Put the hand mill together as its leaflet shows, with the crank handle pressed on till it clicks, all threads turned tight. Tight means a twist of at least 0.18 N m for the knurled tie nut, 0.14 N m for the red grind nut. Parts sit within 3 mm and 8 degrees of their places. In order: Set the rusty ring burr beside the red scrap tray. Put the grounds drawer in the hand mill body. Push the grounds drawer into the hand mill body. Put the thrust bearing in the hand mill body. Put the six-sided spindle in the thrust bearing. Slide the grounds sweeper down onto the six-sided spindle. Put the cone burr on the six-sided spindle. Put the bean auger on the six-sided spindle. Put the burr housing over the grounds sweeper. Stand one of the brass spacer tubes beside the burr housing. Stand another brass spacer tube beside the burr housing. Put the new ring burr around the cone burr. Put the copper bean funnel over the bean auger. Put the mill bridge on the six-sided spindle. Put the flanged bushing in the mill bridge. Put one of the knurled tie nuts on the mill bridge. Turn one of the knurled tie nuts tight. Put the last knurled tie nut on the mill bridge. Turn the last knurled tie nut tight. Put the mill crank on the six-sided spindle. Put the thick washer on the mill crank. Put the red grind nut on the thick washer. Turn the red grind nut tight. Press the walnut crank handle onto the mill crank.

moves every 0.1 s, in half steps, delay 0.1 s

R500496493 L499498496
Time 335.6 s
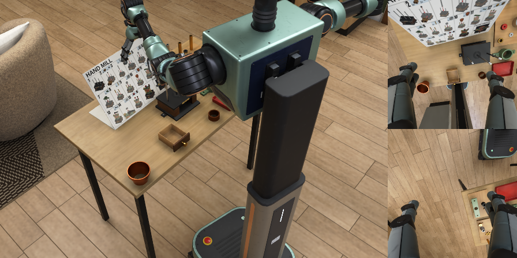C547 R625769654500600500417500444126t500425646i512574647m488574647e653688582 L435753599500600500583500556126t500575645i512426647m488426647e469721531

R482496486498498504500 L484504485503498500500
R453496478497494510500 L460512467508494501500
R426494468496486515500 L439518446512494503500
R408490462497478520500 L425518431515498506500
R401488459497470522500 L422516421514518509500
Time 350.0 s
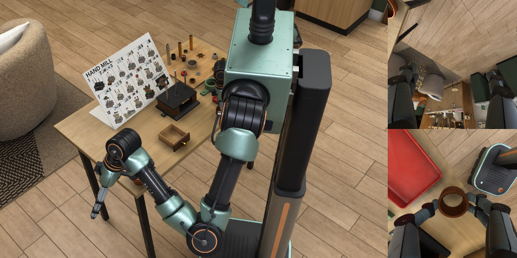C547 R524835596503600499522499402047t500468645i512532647m488532647e586730586 L421747419455589500499500400126t500575645i512426647m488426647e500741381

R502516499500500500500
R502512499
R502508499
hold
hold
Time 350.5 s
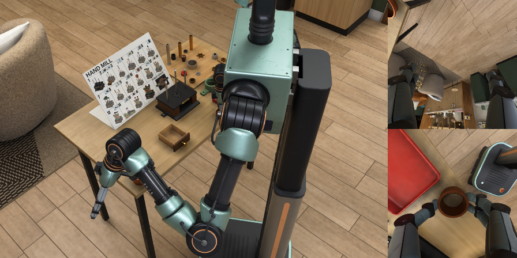C547 R524839596503600499521498402047t500468645i512532647m488532647e585734583 L421747419455589500499500400126t500575645i512426647m488426647e500741381

Rt500517496i500486497m500486497
Rt500506499i500495499m500495499
Rt500499500i500501500m500501500
Rt500498500i500502500m500502500
Rt500497500i500503500m500503500
R503496500t500496500i500504500m500504500
R501488502t500492500i500507500m500507500
R500476500t500496500i500503500m500504500
R500464497500504500500t500490500i500510500m500510500
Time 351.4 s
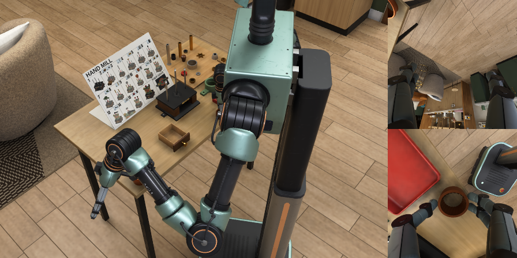C547 R524838596503600499521499402058t500462645i512538647m488537647e585733584 L421747419455589500499500400126t500575645i512426647m488426647e500741381

R495458494500510500500t500484500i500516500m500517500
R477464480500522500500t500483500i500517500m500518500
R454474462500532500500t500488500
R436480448500536500500
R427482440500536500500
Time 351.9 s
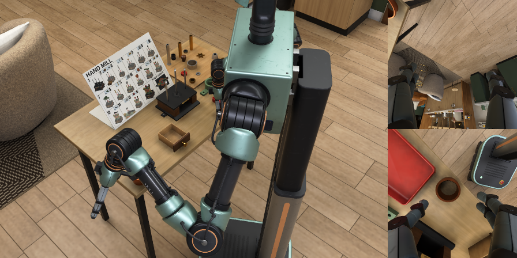C547 R518830592503600499506499400096t500443646i512556647m488556647e585731586 L422747419455589500499500400126t500575645i512426647m488426647e500741381

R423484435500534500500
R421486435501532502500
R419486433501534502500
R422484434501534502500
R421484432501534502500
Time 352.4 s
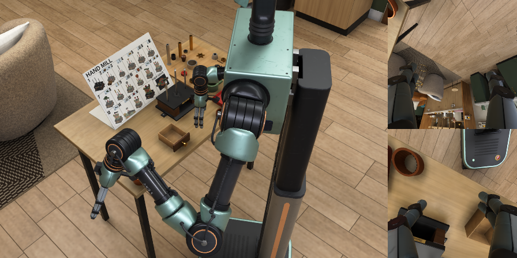C547 R500826577502600499478499403100t500441646i512557647m488558647e573748567 L421747419455589500499500400126t500575645i512426647m488426647e500741381

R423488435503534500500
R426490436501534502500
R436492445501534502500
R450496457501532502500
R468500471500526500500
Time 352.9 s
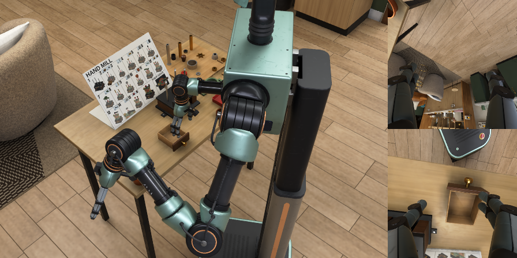C547 R479823559500600499448500415100t500441646i512557647m488558647e555757544 L421747419455589500499500400126t500575645i512426647m488426647e500741381

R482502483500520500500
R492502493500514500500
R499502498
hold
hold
